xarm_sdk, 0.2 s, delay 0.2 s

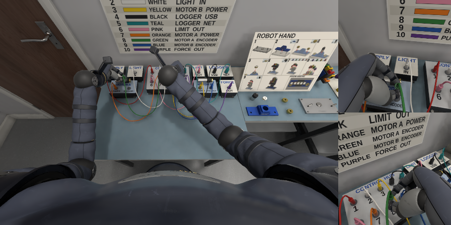R 604 5 146, 43 37 -82, 66 -75 0, 2, tips 14 34 124, 16 57 126, 6 45 64, -11 42 56, -22 41 51. L 579 226 135, 26 -51 -82, -89 -45 0, 1, tips 9 -34 124, 17 -55 126, 7 -45 64, -10 -43 57, -22 -42 51. Base. Head 0 63. Camera 113 0 666, 45 0 -89, 0 -100 0
right.set_servo_cartesian([604.5, 4.8, 145.9, 180.0, -34.8, 41.0])
right.set_gripper_position(14)
right.move_thumb(13.7, 34.4, 124.4)
right.move_index(16.3, 56.9, 126.2)
right.move_middle(6.5, 45.1, 63.6)
right.move_ring(-10.5, 42.5, 56.1)
right.move_little(-22.2, 41.3, 51.3)
left.set_servo_cartesian([579.2, 226.0, 135.2, 179.8, -35.0, -63.2])
left.set_gripper_position(12)
left.move_thumb(8.8, -33.8, 124.3)
left.move_index(17.0, -55.4, 125.8)
left.move_middle(6.7, -44.9, 63.7)
left.move_ring(-9.8, -42.9, 56.7)
left.move_little(-21.8, -41.9, 51.3)
base.move(0.0, 0.0, 0.0)
head.move(0.0, 63.1)

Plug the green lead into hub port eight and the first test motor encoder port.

right.set_servo_cartesian([617.3, 2.7, 132.6, 180.2, -34.9, 23.8])
right.set_gripper_position(0)
right.move_thumb(16.7, 44.5, 121.8)
right.move_index(17.5, 46.0, 122.3)
right.move_middle(6.4, 45.2, 62.9)
right.move_ring(-10.7, 42.5, 55.9)
right.move_little(-21.5, 41.7, 51.1)
left.set_servo_cartesian([581.5, 227.4, 121.2, 179.9, -35.0, -53.9])
left.set_gripper_position(0)
left.move_thumb(11.8, -44.0, 121.8)
left.move_index(18.1, -45.5, 122.4)
left.move_middle(6.6, -45.2, 63.1)
left.move_ring(-9.9, -43.0, 56.8)
left.move_little(-21.4, -41.9, 51.3)
base.move(-0.1, 0.0, 0.0)
